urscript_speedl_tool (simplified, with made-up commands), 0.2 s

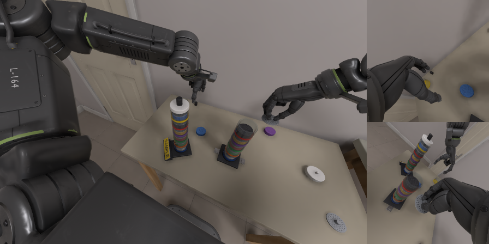R 266 263 251, 1 100 0, -85 1 53, 4, tips 13 31 104, 20 47 105, 5 48 105, -8 34 48, -18 34 44. L 56 287 395, 1 100 0, -44 0 -90, 67, tips 13 0 104, 20 -79 105, 5 -79 105, -8 -34 55, -18 -33 50. Base. Camera 488, 0 75 66, 100 0 0

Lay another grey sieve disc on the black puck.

right: speedl(in_tool([0.119, 0.129, -0.043, 0.00, 0.00, -0.26]), a=5)
right: rq_move(255)
right: set_thumb([0.000, 0.000, 0.000])
right: set_index([0.000, 0.000, 0.000])
right: set_middle([0.000, 0.000, 0.000])
right: set_ring([0.000, 0.000, 0.000])
right: set_little([0.000, 0.000, 0.000])
left: speedl(in_tool([0.000, 0.000, 0.000, 0.00, 0.00, 0.00]), a=5)
left: rq_move(44)
left: set_thumb([0.000, 0.000, 0.000])
left: set_index([0.000, 0.000, 0.000])
left: set_middle([0.000, 0.000, 0.000])
left: set_ring([0.000, 0.000, 0.000])
left: set_little([0.000, 0.000, 0.000])
set_base([0.000, 0.000, 0.00])
